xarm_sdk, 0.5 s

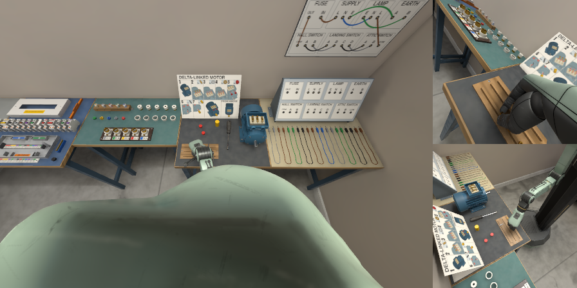R 441 269 28, 0 0 -100, 74 67 0, 0, tips 19 45 149, 22 69 150, 8 52 79, -13 50 71. Base. Camera 92 20 914, 46 15 -88, 31 -95 0
arm.set_servo_cartesian([440.7, 268.8, 28.3, -179.9, 0.0, 132.2])
arm.set_gripper_position(0)
arm.move_thumb(19.3, 45.0, 148.7)
arm.move_index(22.1, 68.9, 150.3)
arm.move_middle(8.4, 52.4, 78.6)
arm.move_ring(-13.4, 50.0, 70.5)
base.move(0.0, 0.0, 0.0)

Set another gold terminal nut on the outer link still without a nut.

arm.set_servo_cartesian([471.7, 235.3, 77.7, -180.1, 0.0, 134.9])
arm.move_thumb(20.6, 55.2, 145.6)
arm.move_index(23.5, 59.1, 147.2)
arm.move_middle(8.3, 53.4, 76.5)
arm.move_ring(-13.4, 50.9, 68.1)
base.move(-0.2, 0.0, 0.0)
